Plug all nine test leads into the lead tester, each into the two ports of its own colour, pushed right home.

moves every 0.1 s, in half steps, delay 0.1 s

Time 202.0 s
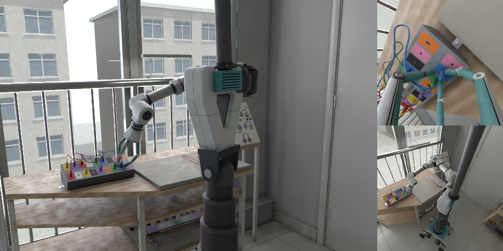C511 R418615618457589516561542433027t500480700i518510700m483510700e517513649

R501486494500502496500
R500482493502504489500
R497474489505506480500
R497466486507508469500t500498500i502501500m498501500
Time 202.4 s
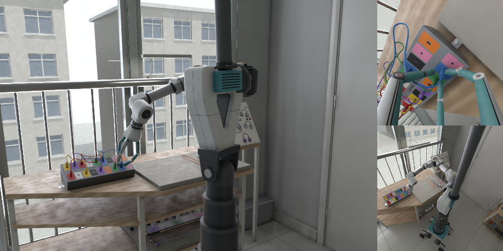C511 R418613617459590516562541432027t500480700i517510700m483510700e516512649

R499454483506510464500
R502446482505514461500
R511436486499518464500
R521432489494524468500e470466479
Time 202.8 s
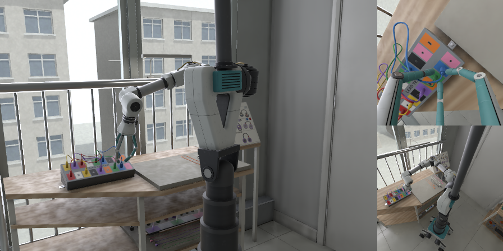C511 R419607616477595521564532430031t500478700i519511700m481511700e507507644

R536432499486530473500e497470493
R548436506484534476500
R560440516481536477500
R573452522483536475500
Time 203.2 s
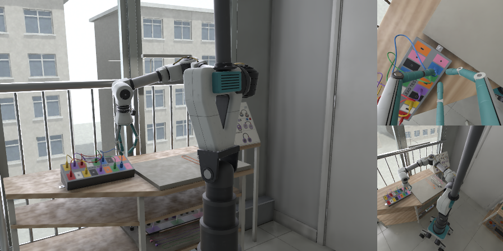C511 R425597615496598518557517420031t500478700i519511700m481511700e504501641

R581460532481538474500
R590464537481538474500
R598470542480538476500
R605476547481536477500
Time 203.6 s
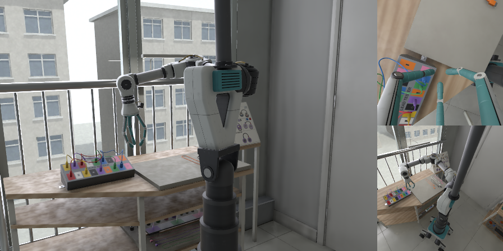C511 R441589620514599505538499407031t500478700i519511700m481511700e514500647

R611482553480536476500
R614488555481536474500
R618494557481538474500
R619500558483538475500
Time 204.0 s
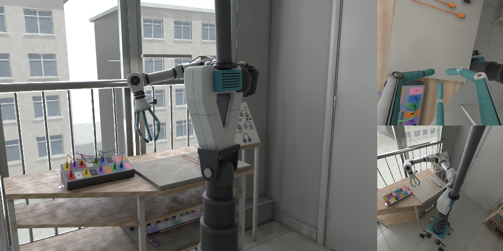C511 R457587627525596492520487403031t500478700i519511700m481511700e525502651

R619504558483538475500
R619510558481536474500
R618514557481536474500e581524513
R614520555480536476500e574526510
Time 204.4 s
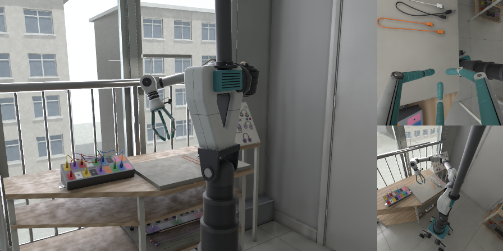C511 R477587636535591476496475403031t500478700i519511700m481511700e540505655

R608524553481538477500
R603528550481538477500
R595534545483536475500
R586538539483536475500
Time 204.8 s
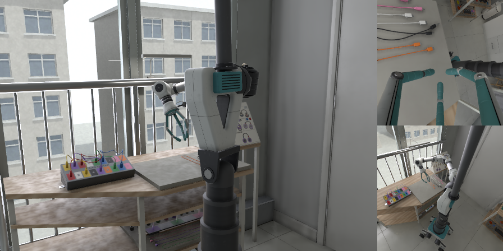C511 R498591646540580456469466411031t500478700i519511700m481511700e554511657

R576542533483532478500
R567546528487528480500
R552546518490520486500
R539544510494512491500
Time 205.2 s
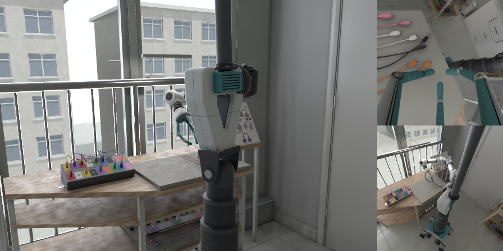C511 R509597650540572443451464421031t500478700i519511700m481511700e558516657

R524534503
R514522500
R507510497
R502504497
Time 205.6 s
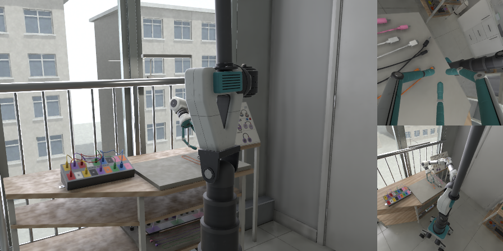C511 R514603652539568438445463425031t500478700i519511700m481511700e559520657

hold
hold
hold
R504508490
R507520485
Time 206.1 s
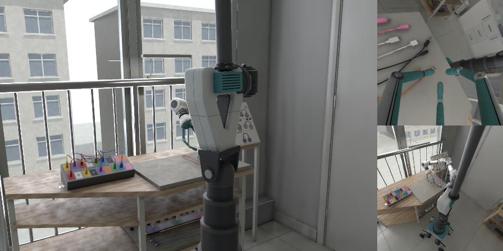C511 R514604652539568438446463425031t500478700i519511700m481511700e559520657

R512542477
R515558472
R515564472
R512560477500502500500e494522499
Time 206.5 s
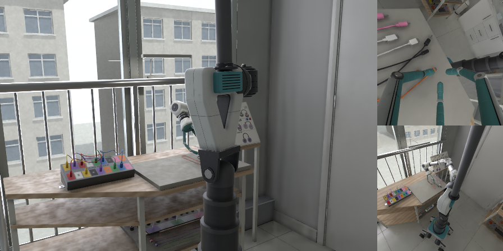C511 R516609649539568438446463424031t500478700i519511700m481511700e560522657

R508544484e494516499
R504526490
R503512495
hold
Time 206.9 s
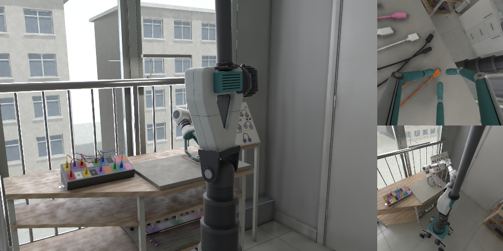C511 R517618646539568438445463425031t500478700i519511700m481511700e560525656

hold
hold
R505504489t500501500i499499500m501499500
R510510480
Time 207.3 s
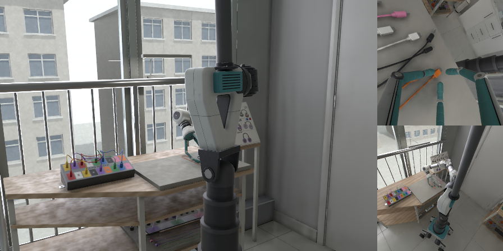C511 R517619646539568438445463425031t500478700i519511700m481511700e560525656

R512518477
R513522480
R508522486
R505520489
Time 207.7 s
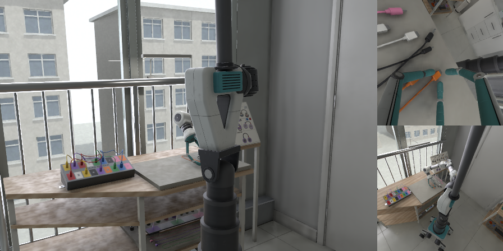C511 R519622644539568438445463425029t500479700i518510700m482510700e561526656

R503512492
hold
Rt500499500
Rt500504500i495497500m504497500
hold
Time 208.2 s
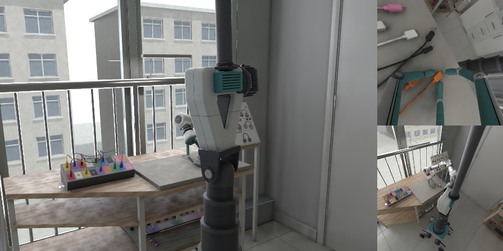C511 R520624643539568438445463425028t500480699i518510700m482510700e561527656

Ri495497500m504497500
Rt500504501i496498500m504498500
hold
Rt500501500i497498499m503498499
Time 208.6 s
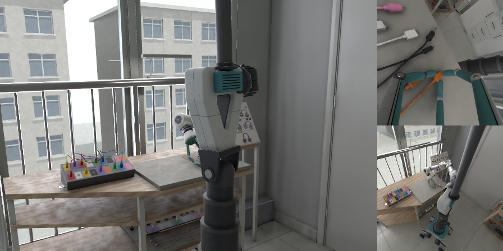C511 R520624643539568438445463425018t500484699i512507700m486508700e561527656

Rt500502498i496497498m505495497
Rt500505498i494496498m508494497
Rm506494498
hold
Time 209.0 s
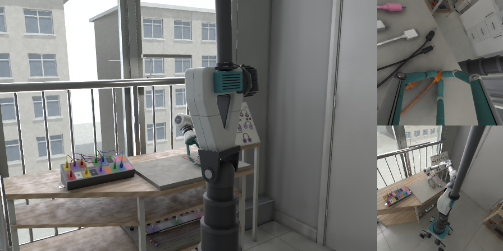C511 R520624643539568438445463425012t500484699i507504698m489508699e561527656

hold
hold
R496490495501496498500
R488482493501492498500
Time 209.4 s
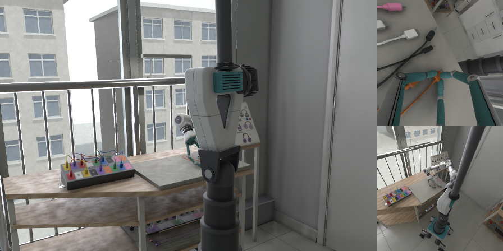C511 R520624643539568438445463425009t500485699i504502697m489508699e561527656

R475472484500482500500m504493498
R463468477500472500500
R452470470500462500500
R443472467500456500500
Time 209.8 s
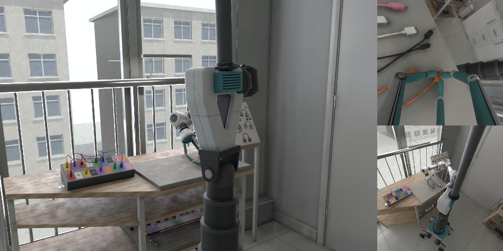C511 R516621641545568443453463420010t500485699i504502697m489508700e557526656

R435476460500454500500
R429480456500452500500
R422482451500452500500
R417486448500450500500
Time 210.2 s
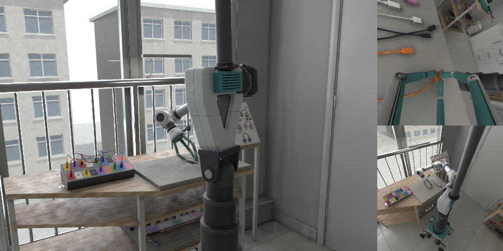C511 R506617636559568456476463410010t500485699i504502697m489508700e544525656

R412488445500452500500e380496473
R410490444500452500500
R407492442502452501500
R407494442502452501500
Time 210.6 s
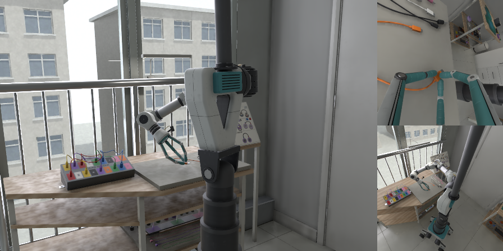C511 R493616628569568474501463407010t500485699i504502697m489508700e524524652

R406496439502450501500
R409498439500452500500
R410500440500452500500
R414502442500452500500
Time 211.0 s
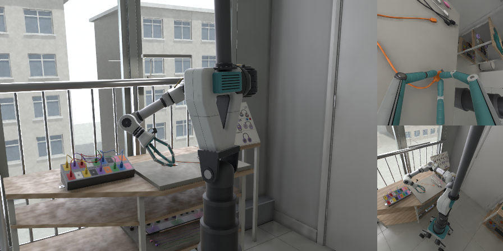C511 R476615619573568496530463412010t500485699i504502697m489508700e500525640

R417506444502450501500
R421508446502450501500
R427510447502450501500
R434510452499452502500
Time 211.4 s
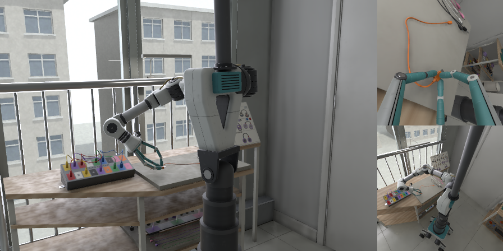C511 R464617613572568515550464422010t500485699i504502697m489508700e488525630

R441512454499452502500
R450516459499454502500
R457520466502462501500
R466522474502472501500
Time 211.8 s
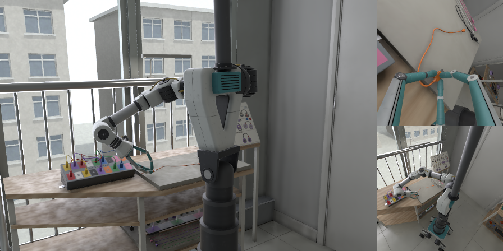C511 R454619607565568533569463438010t500485699i504502697m489508700e478526618

R476520482502482501500
R484514488
R493508493
hold
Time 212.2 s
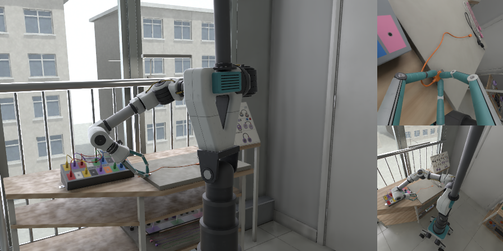C511 R450623605561568540575464445010t500485699i504502697m489508700e474528612

hold
hold
R498504499500510500500
R494510501498516499500
R494512501498516499500
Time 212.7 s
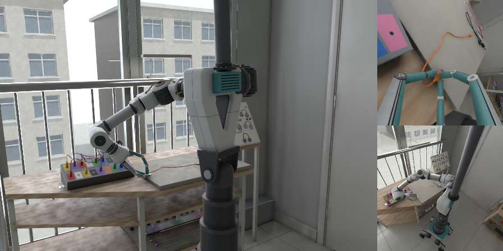C511 R450623605561568539575464445010t500485699i504502697m489508700e474528611

R496512500503510499500m503495499
R497508493515504502500t500502500m501498500
R495506490529502502500t500499500m500500499
R496510488541502502500t500498500i501501500m499500499
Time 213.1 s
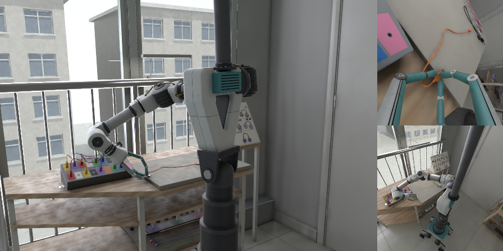C511 R449625605565568535571465439010t500486699i504502697m488509700e473531610

R497512489548502502500t500497500i502501500m498500500
R499514490552504504500
R500512493549504505500t500499500
R499508494536504503500t500501500i497500499m499499500
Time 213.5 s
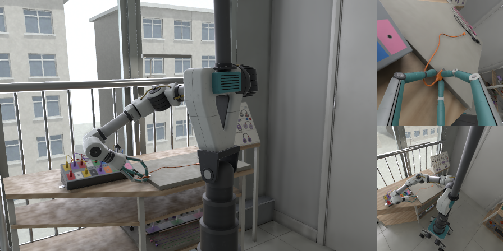C511 R448626604564558550570481431017t500482700i510504698m487510700e469534600

Ri496499499
Ri494499499
Ri493499498
Ri492499498
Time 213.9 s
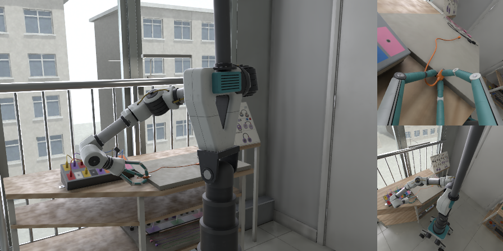C511 R448627604565551557569493428017t500483700i511504699m486509700e467538594

Rt500503500i498502500m503497500
Rt500505500i500502501m505496500
Rt500505500
Rt500505500i500501500m506497499
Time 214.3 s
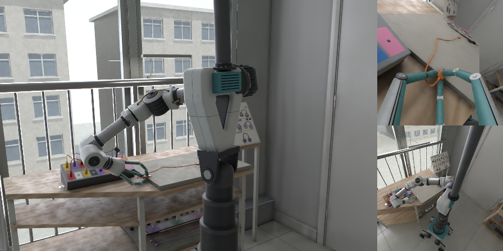C511 R448627604565551557569493428014t500487700i512505699m488507700e467538594

Rt500503499i494498498m505497498
Rt500506497i488494495m510495495
Rt500506497i487493495m510494495
Ri486494495
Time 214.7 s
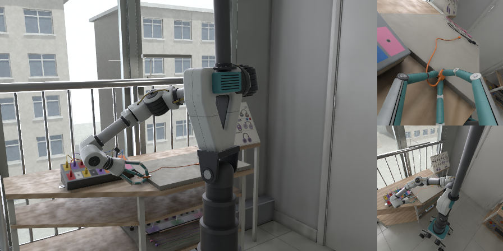C511 R448627604565551557569493428010t500489699i512505699m491505699e467538594

Rt500507498i485494495m510495496
Rt500508497i484493494m512494495
Rm513494495
hold
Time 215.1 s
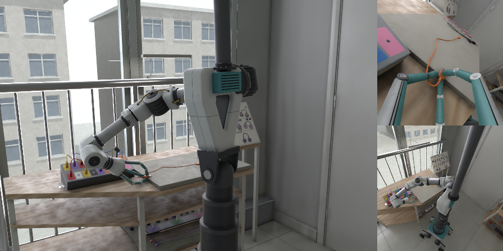C511 R448627604565550557569493428009t500490698i512505699m491506699e467538594

Ri485493495
R499492497t500509497i480491493m515492494
R499480497500500504500t500510497i479491492
R497462498496500510500m516492494
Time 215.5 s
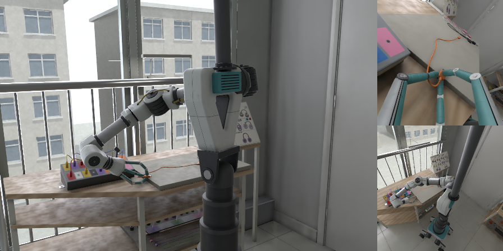C511 R448626604564551557569493428007t500491698i510504699m492505699e467537594

R494442499493498519500t500509497i485493494m514491494
R489428498488498528500t500507498i488494496m511493496
R487422499485498535500e527396578
R482422498482500541500t500508497i486493494m513492494
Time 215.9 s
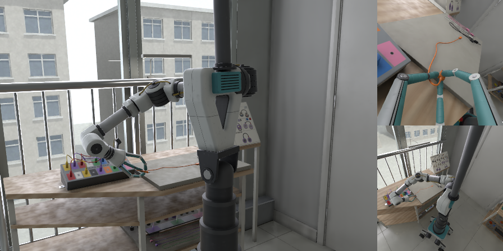C511 R446618604558560555570498429007t500491698i510505699m492505699e468528601

R478426498483500543500t500510496i484492493m515491493
R472430496480498544500t500511496i482491493m517490493
R469434497481498542500t500507498i487494496m512494496
R464436497481498542500t500508498i486493495m513493495
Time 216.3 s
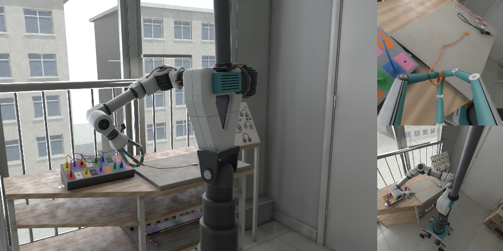C511 R441608604540578549570507429006t500491698i510504699m492504699e474512614

R462442497483498543500t500507498i487494495m512494495
R461448499483498543500m512493495
R458454500481498545500
R458458500480498544500
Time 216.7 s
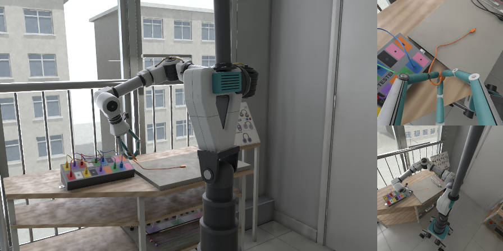C511 R434600603519590540568517429007t500491698i510505700m492505699e483502624

R457464501480498544500
R457470501481498542500
R456478503483498543500
R458486502481498545500
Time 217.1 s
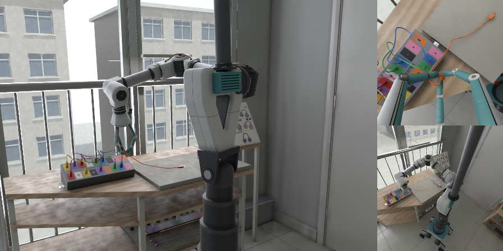C511 R425595603496596529564525427007t500491698i510505700m492504699e493498633

R459494505481498545500
R460502508483498543500
R459514510482498541500
R456528510486498534500
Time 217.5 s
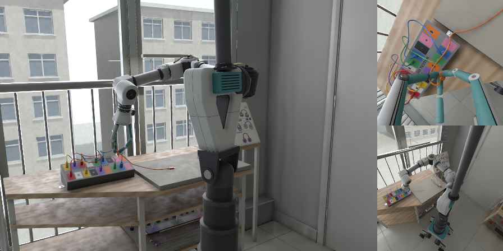C511 R416594604472594519557532425007t500491698i510505700m492504699e503500641

R454544514490498524500
R456552515495498516500e501542506
R464554513e490536496
R476546509
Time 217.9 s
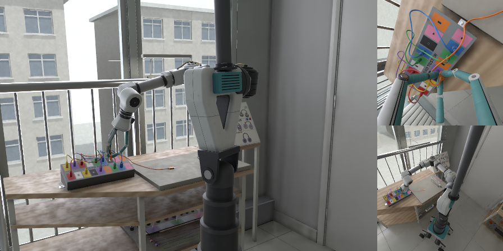C511 R408601606460591513554535423007t500491698i510505700m492504699e507508644

R487530506
R495520504
R499508502
hold
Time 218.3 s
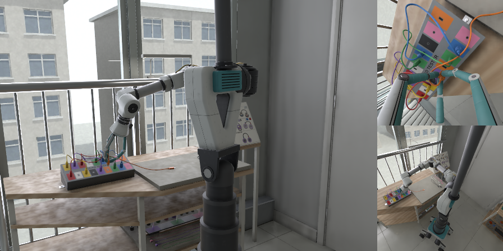C511 R406607607459590513554536423007t500491698i510505700m492504699e506511643

hold
hold
R499508497507502500500
R497518498513504498500
R494524499515504498500
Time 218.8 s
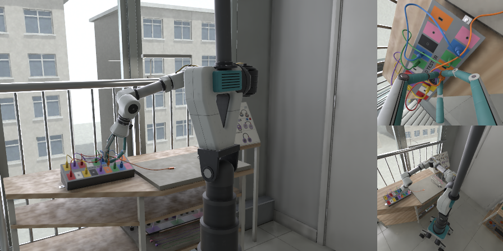C511 R406607607459590514553536424007t500491698i510505700m492504699e505511643

R494524501513502498500
R496520502
R498516503504500500500
R499512502
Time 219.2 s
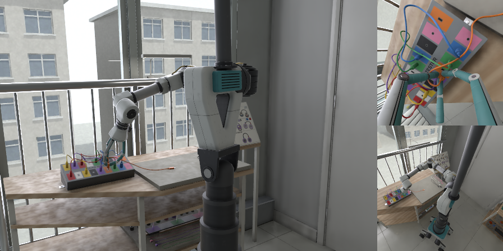C511 R405611608460589521553541426007t500491698i510505700m492504699e501512641

R499510502
Rt500509497i485493494m514493494
Rt500510496i484492493m516492493
Rt500512496i482491493m517491493
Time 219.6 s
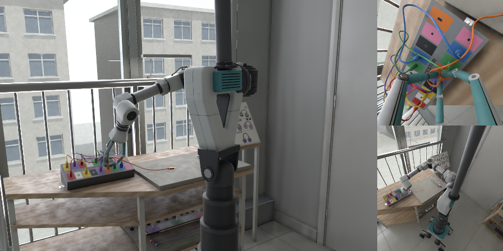C511 R405613609459589522552542426006t500491698i510504699m492504699e501513640

hold
hold
R500508500t500512495i481491492m518491492
R500512500
R499516502
